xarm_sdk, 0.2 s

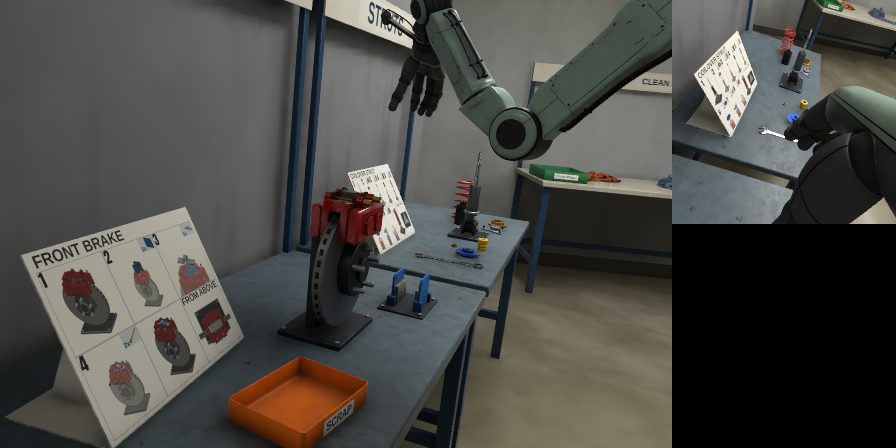R 704 -50 1229, 30 7 -95, 24 -97 0, 115, tips 19 -13 148, 27 125 149, 5 126 150, -16 126 145. Base. Camera -198 1060 1241, 69 -69 -22, -69 -72 9
arm.set_servo_cartesian([704.2, -49.5, 1229.4, 180.0, -17.9, 14.1])
arm.set_gripper_position(850)
arm.move_thumb(19.3, -12.8, 147.6)
arm.move_index(27.3, 125.1, 149.1)
arm.move_middle(5.1, 125.7, 149.9)
arm.move_ring(-16.3, 126.1, 145.5)
base.move(0.0, 0.0, 0.0)

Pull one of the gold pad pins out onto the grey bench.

arm.set_servo_cartesian([704.1, -49.5, 1229.3, 180.0, -17.8, 14.1])
base.move(-12.0, 0.0, 0.0)
